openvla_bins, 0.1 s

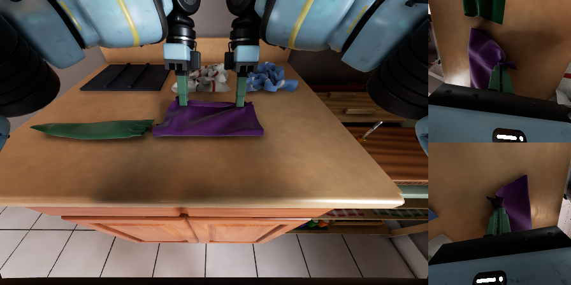R 69 -111 386, 0 88 48, -3 48 -88, 2. L -82 -113 384, -4 89 46, 4 -46 89, 2. Base. Head 0 49. Camera 1157, 0 -66 -75

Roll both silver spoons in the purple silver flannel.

128 128 128 128 128 128 0 128 128 128 128 128 128 9 128 128 128 128 128
